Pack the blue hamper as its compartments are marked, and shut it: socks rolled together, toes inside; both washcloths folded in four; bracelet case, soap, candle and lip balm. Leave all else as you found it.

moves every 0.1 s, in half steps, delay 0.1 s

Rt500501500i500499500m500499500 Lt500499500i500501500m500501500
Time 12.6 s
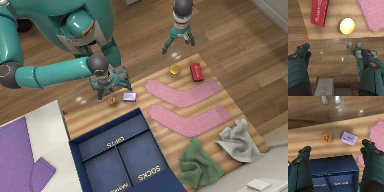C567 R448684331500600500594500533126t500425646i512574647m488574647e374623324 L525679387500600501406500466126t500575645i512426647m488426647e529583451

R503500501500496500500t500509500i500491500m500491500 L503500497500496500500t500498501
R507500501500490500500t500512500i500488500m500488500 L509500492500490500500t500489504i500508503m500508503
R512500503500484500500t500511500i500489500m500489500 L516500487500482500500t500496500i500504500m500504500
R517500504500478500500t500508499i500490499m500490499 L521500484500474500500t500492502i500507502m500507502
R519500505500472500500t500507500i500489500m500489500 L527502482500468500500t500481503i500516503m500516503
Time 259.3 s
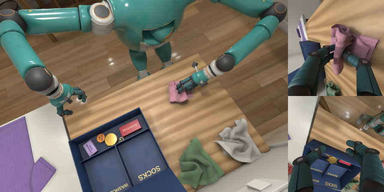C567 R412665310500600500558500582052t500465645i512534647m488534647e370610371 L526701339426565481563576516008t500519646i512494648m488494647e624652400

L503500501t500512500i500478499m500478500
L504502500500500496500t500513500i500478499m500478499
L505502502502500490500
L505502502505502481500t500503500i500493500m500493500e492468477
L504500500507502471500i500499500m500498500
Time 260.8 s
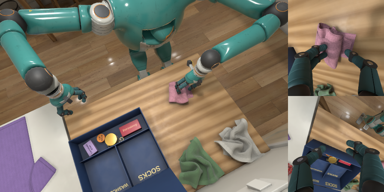C567 R412665310500600500558500582052t500465645i512534647m488534647e370610371 L532702340471595492592530523044t500531646i512470647m488470646e613636383

hold
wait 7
R503500501t500499500i500501500m500501500 Lt500501500i500499499
R517496508500504500500t500498500i500502500m500502500 L500492500500500496500t500508500i500491499m500492500
R534494518500506500500 L500482500502500490500i500490499
R556492528500510500500t500498500i500502500m500502500 L500468500503500486500i500492500
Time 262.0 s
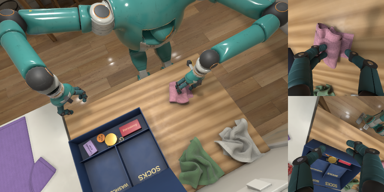C567 R414665311500600500559500581053t500464645i512534647m488535647e370610370 L533701340474596493593527524047t500533646i512468646m488468647e612635381

R572490536500514500500 L499460498501502482500i500497500m500497500
R579492538500516500500 L508454494498504481500i500500501
R580496535502516499500 L520454491493504483500e494454501
R582496534502514499500 L529456487493506488500
R581498532502516499500 L536462482493506488500i500501500
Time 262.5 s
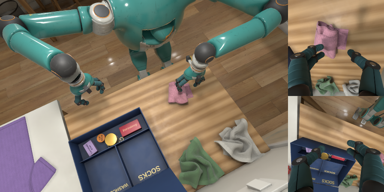C567 R433663320500600500568500573057t500463645i512536646m488536647e372611362 L535691339489599492597513521060t500539646i512461647m488462647e608625378

R583500530503518497500 L537464480493504488500
R584502527504520494500 L536466478493504490500
R584508527504522494500 L536468473493504490500
R582512523505524491500e545512443 L536468472491506489500
R583516521505524491500e549508446 L532468469489506490500
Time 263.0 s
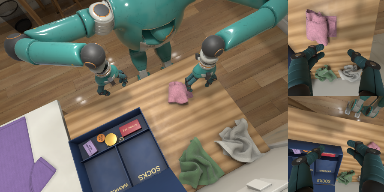C567 R456663328503600502580497560057t500463645i512536646m488536647e383615345 L545681333498599486599504516060t500539646i512462647m488462647e609618381

R580520520505524491500 L529470466487506495500
R581524517507524491500 L528470464486506497500
R581526517507524491500 L527472462484506498500
R581528515504524489500 L526472458484506498500
R580530513503524488500 L526476458484506498500
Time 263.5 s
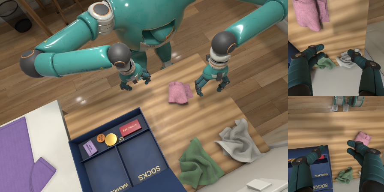C567 R479669333512599506591487539057t500463645i512536646m488536647e398619330 L554672323502596474599500510060t500539646i512462647m488462647e611616384

R578534514504520485500e550518470 L526478458484506498500
R575538513504516483500 L525478457485506500500
R572544510504516483500 L524480455487506499500e502496504
R571548509504516483500 L521482454486504497500e502494504
R568552506504514483500 L521484452484504498500
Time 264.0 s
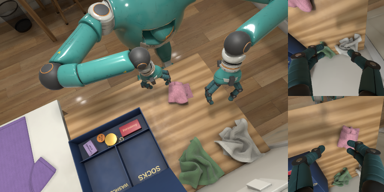C567 R501679337526596506594474521057t500463645i512536646m488536647e412626321 L561666311501592461600501504060t500539646i512462647m488462647e613615386

R563554505504514483500 L521488454487506499500
R550546505503512486500 L516492462489504500500
R536532502501508491500 L510492474491502499500
R517518499500504496500 L505496487
hold
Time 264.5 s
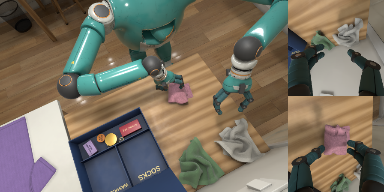C567 R517692338538592505592462510057t500463645i512536646m488536647e422636317 L565663300500587451600500501060t500539646i512462647m488462647e613616386

R500500500499500498500
L500500500
hold
hold
R497506499500502500500t500498500i500502500m500502500
R497512499499502503500
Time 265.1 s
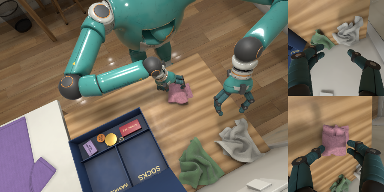C567 R517692338539592505591460509057t500463645i512536646m488536647e422637317 L566662299500587450600500500060t500539646i512462647m488462647e613616386

R499518498500504504500
R500524500
R500528500501504502500
R500528500
R500526500
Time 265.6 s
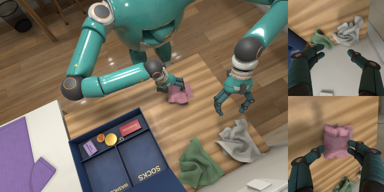C567 R517698338537593503592462506060t500461645i512538646m488538646e423640317 L566662299500587450600500500060t500539646i512462647m488462647e613616386

R498524501
R500520500
R501516502
hold
R500502500
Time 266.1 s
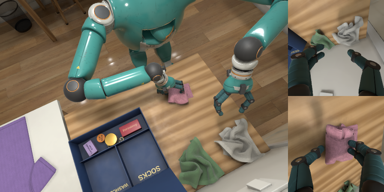C567 R517704338537593503593463506060t500461645i512538646m488538646e423644317 L566662299500587450600500500060t500539646i512462647m488462647e613616386

hold
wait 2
R500504500
R500506500
hold
Ri500499500
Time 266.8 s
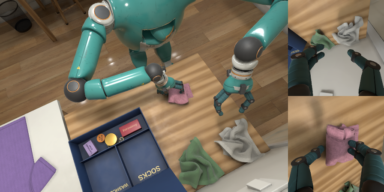C567 R517705338537593503592462506061t500461645i512538646m488538646e423644317 L566662299500587450600500500060t500539646i512462647m488462647e613616386

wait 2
R503502501499500498500t500505500i500495500m500495500
R504502500499500494500
R504502500501500491500t500505500i500495500m500495500
R504500500501500491500t500505500i500495500m500495500
R504500500501500491500t500505500i500495500m500495500
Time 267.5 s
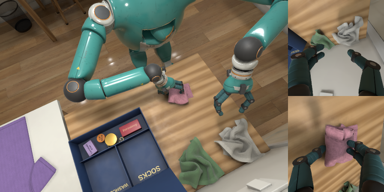C567 R518705338541591503591459506053t500465645i512535647m488535647e422645318 L566662299500587450600500500060t500539646i512462647m488462647e613616386

R504502500502500488500t500505500i500495500m500495500
R504502500502500488500t500505500i500495500m500495500
R504502500502500488500t500505500i500495500m500495500
R506500499501500487500t500505500i500495500m500495500
R504502500500500485500t500505500i500495500m500495500
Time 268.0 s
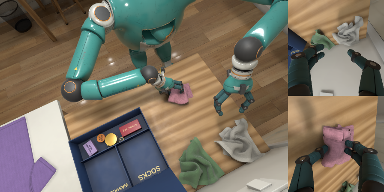C567 R519705338550586504586450505040t500472645i512529647m488529647e418648319 L566662299500587450600500500060t500539646i512462647m488462647e613616386

R504502500500500485500t500505500i500495500m500495500
R504502500500500485500t500505500i500495500m500495500
R504500500501500487500t500505500i500494500m500495500
R504500500503500486500t500505500i500494500m500494500
R506500499502500484500t500505500i500494500m500494500e482508508
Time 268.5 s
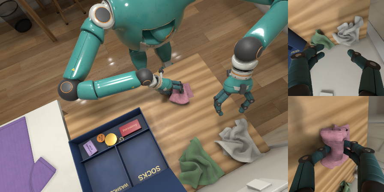C567 R521705338561579504579439505029t500478646i512524647m488523647e412651322 L566662299500587450600500500060t500539646i512462647m488462647e613616386

R504500500502500484500t500505500i500494500m500494500
Rt500506499i500493499m500493499
R502500499500500496500t500506499i500493499m500493499
R503500501t500506499i500492499m500493499
Rt500501499m500493499
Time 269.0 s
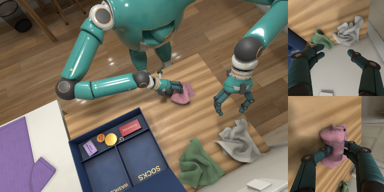C567 R522705338569572505572431505019t500482646i512519647m488518647e408653323 L566662299500587450600500500060t500539646i512462647m488462647e613617386

Ri500493499m500493499
Ri500492499m500492499
hold
Rt500502500i500492499m500492499
Ri500492499m500492499
Rt500502499i500491498m500492498
Ri500491498m500491498
Rt500506498i500495498m500495498
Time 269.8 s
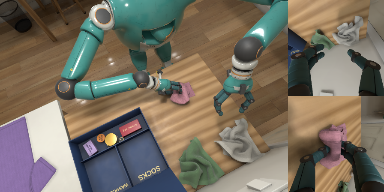C567 R522704338570572505572430505016t500478647i512511648m488510648e408653323 L566662299500587450600500500060t500539646i512462647m488462647e613617386

Rt500510497i500493497m500493497
Rt500513496i500491496m500491496
R500500500t500513496
R500498500i500490496
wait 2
Rm500490496
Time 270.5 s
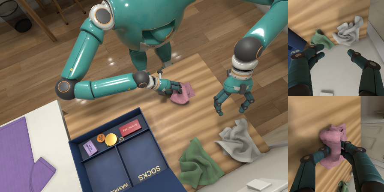C567 R522704338569572505572430505013t500480646i512510648m488509648e408653323 L566662299500587450600500500060t500539646i512462647m488462647e613617386

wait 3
R502498499499500507500
R502494499498500516500
R504488500499500522500
R504482500497498529500
R504478500496498532500
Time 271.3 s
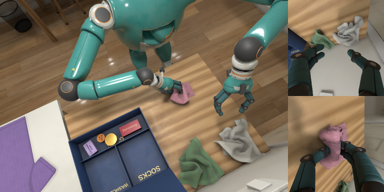C567 R522702338560580505580440505012t500480646i512509648m488509648e413650321 L566662299500587450600500501060t500539646i512462647m488462647e613617386

R504474500496498532500
R503472501498498531500
R502468499496496532500
R502464495496494532500
R501460491496492530500
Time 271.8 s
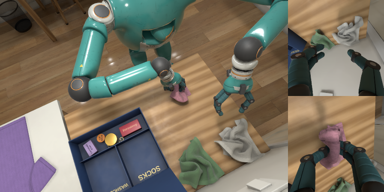C567 R523695338533594503594467509011t500480646i512509647m488508648e430639316 L566662299500587450600500501060t500539646i512462647m488462647e613617386

R496456486496490530500e549448498
R493452483496490530500
R492452482495490528500
R492454482495490528500
R489454479495490524500
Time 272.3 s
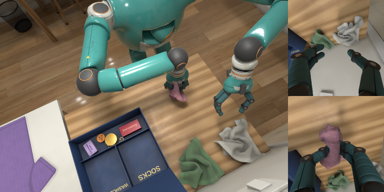C567 R520682334505600501598494519011t500480646i512508647m488508647e444627315 L566662299500587450600500501060t500539646i512462647m488462647e613617386

R485458476496488517500
R479462472496488515500
R476464469495490513500
R476466469497490512500
R477468471497490512500
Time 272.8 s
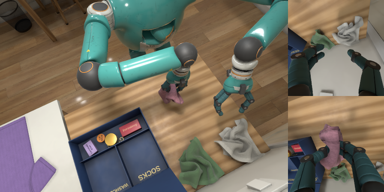C567 R515671326490599497595511529011t500480646i512508647m488508647e447619317 L566662299500587450600500500060t500539646i512462647m488462647e613617386

R481474476498492510500e495474504
R486482482498496505500e497472508
R493490490497498503500
hold
hold
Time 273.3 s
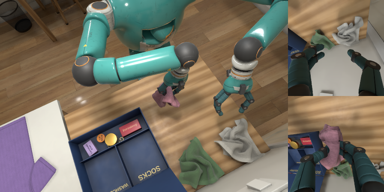C567 R511666321484598494593517533011t500480646i512508647m488508647e446613318 L566663299500587450600500501060t500539646i512462647m488462647e613616386

hold
hold
hold
hold
hold
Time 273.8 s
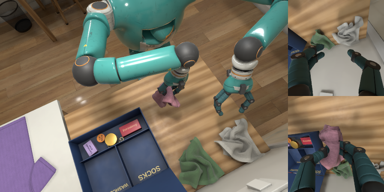C567 R511666321484598494593517533011t500480646i512508647m488508647e446613318 L566662299500587450600500500060t500539646i512462647m488462647e613616386

hold
hold
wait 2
R491494493500492500500
R481488482500484500500
R470482471499476503500e471486504
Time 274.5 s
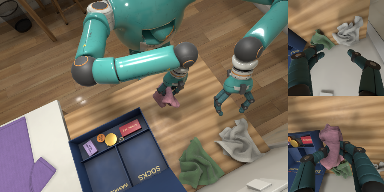C567 R509665320484598494591517537011t500480646i512508647m488508647e445613318 L566662299500587450600500500060t500539646i512462647m488462647e613616386

R463480466497470503500e463470510
R461480465497468503500e458476509
R463480464499468503500e459488507
R463484464499466503500
R464484461496466502500
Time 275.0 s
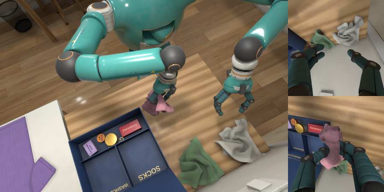C567 R499660311484598488577520561010t500480646i512508647m488508647e435609320 L566662299500587450600500500060t500539646i512462647m488462647e613617386

R464490463497468503500
R465492465497468503500
R467494464497466503500t500511496
R467496464496466502500
R468500466496468502500
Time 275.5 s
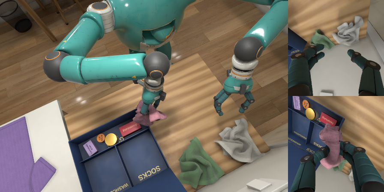C567 R490658300487597480553523581010t500481646i512508647m488508647e425610321 L566662299500587450600500500060t500539646i512462647m488462647e613617386

R466502467496468502500
R465504465498466501500
R465506465497466499500
R466508467496468500500
R466508467496468502500e462506514
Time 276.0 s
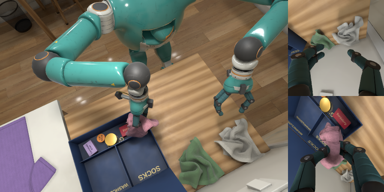C567 R480659291494597475525526593010t500481646i512508647m488508647e414612324 L566662299500587450600500500060t500539646i512462647m488462647e613617386

R468512466496466502500e463504516
R472514466496466500500e466514512
R478516468497466499500
R479518467496468500500
R486522467496468500500
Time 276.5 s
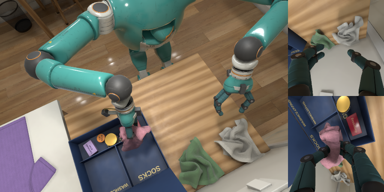C567 R473662281502596471495529596010t500481646i512508647m488508647e404616327 L566662299500587450600500500060t500539646i512462647m488462647e613616386

R491526469496468500500
R496538471495470498500
R498550475493476499500
R500556476493480499500
R503556477492480497500
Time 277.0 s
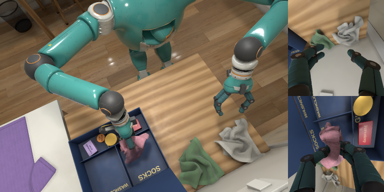C567 R471673273511594468470534589010t500481646i512508647m488507647e400620328 L566662299500587450600500500060t500539646i512462647m488462647e613617386

R508554473491484495500
R512548467489488496500
R516542462489494496500
R521538458487498495500e515516489
R523536457483500490500
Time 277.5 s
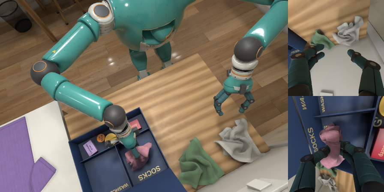C567 R474686264518591461462542582010t500481646i512508647m488507647e401627327 L566662299500587450600500501060t500539646i512462647m488462647e613616386

R521534458480500489500
R514530466481500491500
R511520476483500492500
R506510489489500496500
hold
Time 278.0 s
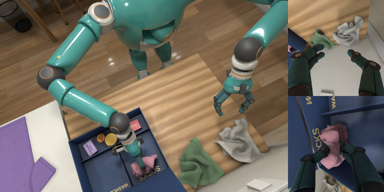C567 R479694254525582448466558574009t500481646i512508647m488507647e403633325 L566663299500587450600500500060t500539646i512462647m488462647e613616386

hold
hold
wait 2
R501504497497500497500
R503508497494500496500
R502516495489502496500
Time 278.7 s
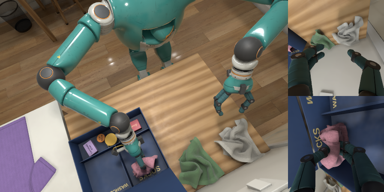C567 R479694254525580446466559573009t500481646i512508647m488507647e403633325 L566662299500587450600500500060t500539646i512462647m488462647e613616386

R502520495484500494500
R501524497483500492500
R498522501483500492500
R499518503486500493500
R500512504489500496500
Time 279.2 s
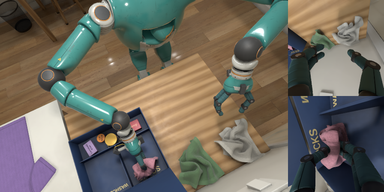C567 R479699253529571436470570565009t500481646i512507647m488507647e400638326 L566662299500587450600500500060t500539646i512462647m488462647e613616386

R501506502495500498500
hold
hold
R500502500
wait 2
R499502503i500493497m500493497
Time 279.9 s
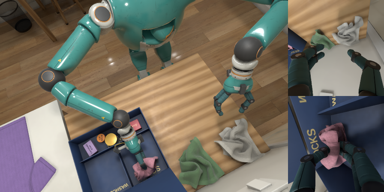C567 R479701253531567433472574561009t500481646i512507647m488507647e399640327 L566662299500587450600500501060t500539646i512462647m488462647e613616386

R497502503t500504498i500501499m500501499
R496502502t500493499i500515500m500515500
R496500502t500486500i500524500m500524500
R497502503t500485500i500524499m500524499
R498502505503500501500t500487500i500516500
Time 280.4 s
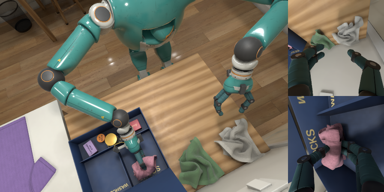C567 R479701254531567433472574561033t500472646i512523647m488522647e398640328 L566662299500587450600500500060t500539646i512462647m488462647e613616386

R497500503514500507500t500495500i500507500m500507500
R497496503524500511500t500499500m500502500
R500494504530500513500t500502500
R498496505530500515500
R498496505530500513500
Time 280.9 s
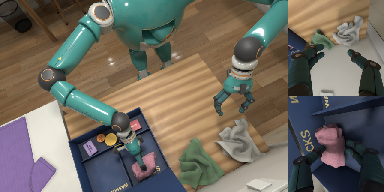C567 R478701256525581447466559574051t500465646i512533647m488533647e401636326 L566662299500587450600500501060t500539646i512462647m488462647e613616386

R498496505527500512500
R498496505520500511500
R498498505517500508500
R498500505514500507500t500501500
R498500505513500505500
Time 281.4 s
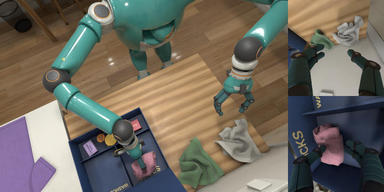C567 R477700258516592465461538584051t500465646i512533647m488533647e408634322 L566662299500587450600500501060t500539646i512462647m488462647e613616386

R498500505511500504500e513490494
R498498505509500505500
R497498503508500503500
R499500503505500502500
R498502501
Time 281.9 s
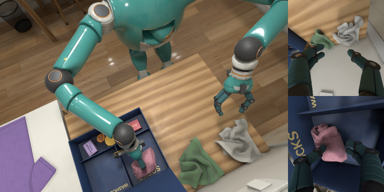C567 R476700259513596474460529587050t500466646i512533647m488533647e412632321 L566662299500587450600500500060t500539646i512462647m488462647e613616386

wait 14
Rt500501499
hold
hold
hold
L499500498502502499500t500499500i500501500m500501500
R500494500t500500501 L492500492502504495500
R500484500503500501500 L486502487503506488500t500495500i500504500m500504500
R500474500 L478506479508510479500t500499500i500501500m500501500
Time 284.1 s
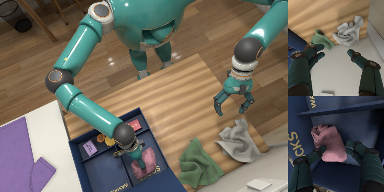C567 R476700259512596474460529587050t500466645i512533647m488533647e412632321 L565662299501587451600498499059t500538646i512462647m488462647e612616385

R502468499503500501500 L474510474510514474500t500496500i500503500m500503500
R499466498503502503500 L475516472512514473500t500498500i500503500m500503500
R499464498505504502500t500499500 L479520472511514471500t500497500m500502500
R502464499504510500500 L482524473511516471500t500499500m500502500
R501466502504514500500 L485530476510514472500
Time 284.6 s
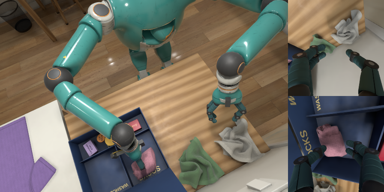C567 R476691259510597477461525589050t500466646i512533647m488533647e413629320 L559666292516589458596476486051t500534646i512466647m488466647e599615373

R499468503505516502500 L488534477510514472500
R500470504505518502500 L490536478512516473500
R499472507505518502500 L495540478512514473500
R496470506503516501500 L495544478510514472500
R496472506503516501500 L498548479510516472500
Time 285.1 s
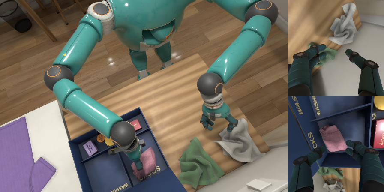C567 R476683261506598480475521595051t500466646i512533647m488533647e415626320 L557675286534587465583455468050t500534646i512467647m488467647e584618363

R495476509505516502500 L501548482510516472500
R496478511505516502500 L504554483505516476500
R497480512504518500500 L506560484500516480500
R495484513504518500500 L510562487496518485500
R495488513505516502500 L509562492493516490500e504524498
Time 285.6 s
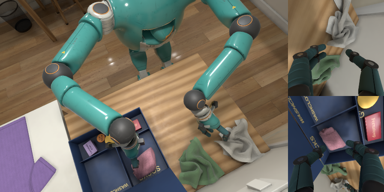C567 R475676263502599483490517598051t500466646i512533647m488533647e416623320 L558690281549579464565439454050t500534646i512467647m488467647e574626358

R496492511505512502500 L511552495495512493500
R497496508503508501500 L507536497496510495500
R498498505502506499500 L504520498
hold
R500500500
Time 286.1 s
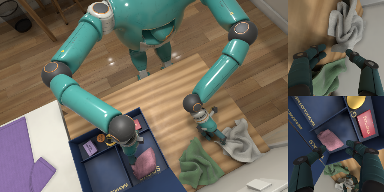C567 R474674266500599486500514599051t500466646i512533647m488533647e416622321 L560702279550575456555433450050t500534646i512467647m488467647e576631358

hold
hold
L504500498
L507502495499500498500
L511506491
L514506487
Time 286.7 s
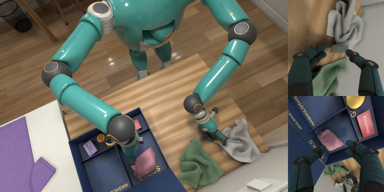C567 R474674266500599487501513599051t500466646i512533647m488533647e416622321 L561702278550574455555433450050t500534646i512467647m488467647e576632358

L514504487
L514504487
L514502487
L514502487
L513500490
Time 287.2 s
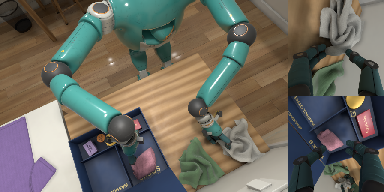C567 R474674266500599487501513599051t500466646i512533647m488533647e416622321 L565703274550574455555433450050t500534646i512467647m488467647e575633358

L508500492
L505500496
hold
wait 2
L499494503
L496488506
